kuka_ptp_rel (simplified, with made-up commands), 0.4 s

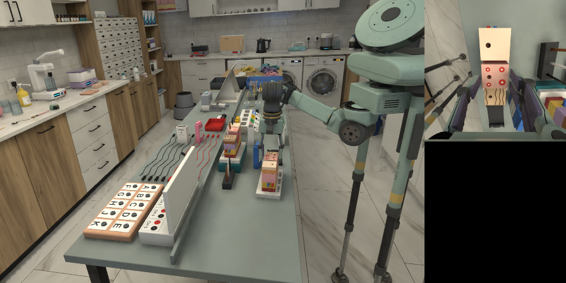R joints 50 107 -67 117 -64 102 2, 602 82 137, 0 0 -100, 95 -33 0, 56. Torso joints 616. Base. Camera 850 1077 631, -2 -92 -39, -100 5 -6

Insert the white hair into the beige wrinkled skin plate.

PTP_REL {A1 -2.37, A2 0.83, A3 -1.27, A4 -11.13, A5 -2.29, A6 3.31, A7 -8.32}
